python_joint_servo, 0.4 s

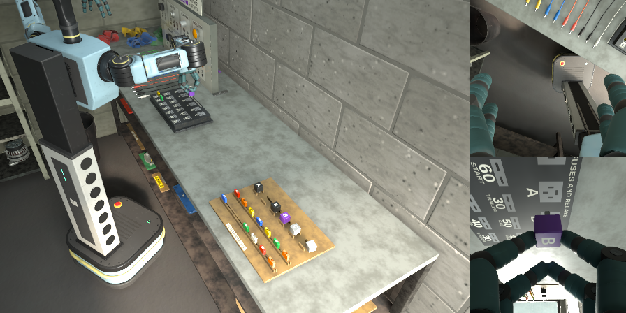R joints 97 39 -107 97 91 -105 84, 442 -249 977, -22 -42 -88, 88 -47 1, 19, tips 18 -17 129, 19 18 130, -19 4 126, -19 -5 126. L joints 153 52 -121 98 -52 107 -49, 402 271 1261, 0 0 -100, 0 -100 0, 112, tips 19 66 131, 19 -66 131, -19 -66 131, -19 66 131. Torso joints 728. Base. Camera -778 -1250 1828, 66 41 -63, 53 -85 1
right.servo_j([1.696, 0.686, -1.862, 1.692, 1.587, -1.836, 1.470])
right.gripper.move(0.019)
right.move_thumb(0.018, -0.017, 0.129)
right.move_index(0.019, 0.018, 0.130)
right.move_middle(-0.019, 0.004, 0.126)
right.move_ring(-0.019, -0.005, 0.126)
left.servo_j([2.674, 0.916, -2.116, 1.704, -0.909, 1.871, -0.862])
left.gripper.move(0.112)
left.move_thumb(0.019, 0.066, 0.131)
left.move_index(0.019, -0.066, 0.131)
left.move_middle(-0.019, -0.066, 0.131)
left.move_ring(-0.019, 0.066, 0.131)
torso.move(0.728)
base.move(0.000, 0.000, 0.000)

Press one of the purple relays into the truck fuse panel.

right.servo_j([1.627, 0.273, -1.820, 1.229, 1.620, -1.844, 1.420])
right.gripper.move(0.004)
right.move_thumb(0.019, 0.012, 0.113)
right.move_index(0.019, -0.027, 0.097)
right.move_middle(-0.019, -0.026, 0.102)
right.move_ring(-0.019, 0.025, 0.102)
left.servo_j([2.672, 0.923, -2.119, 1.717, -0.912, 1.864, -0.859])
torso.move(0.732)
